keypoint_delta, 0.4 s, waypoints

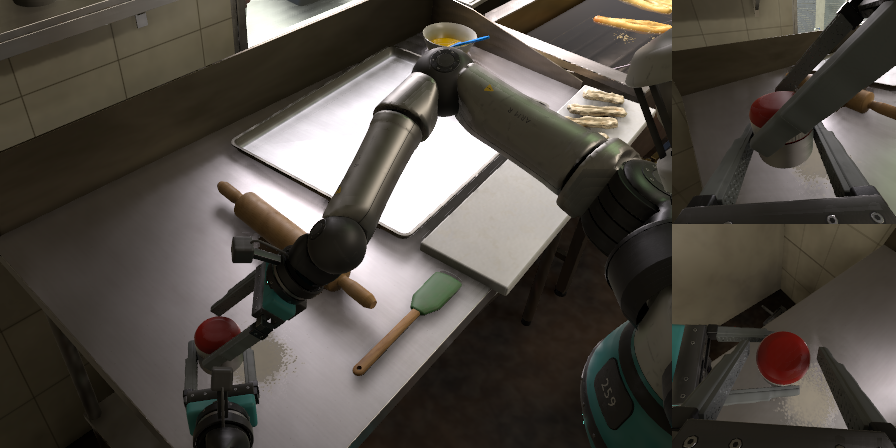R -144 702 560, -69 72 -1, -2 0 100, 80. L -144 737 565, -17 21 96, 98 -1 18, 61. Camera 843, 1 67 74, 100 -2 0

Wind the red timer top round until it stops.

R462472509593547488556546484 L499500500484499496517499502
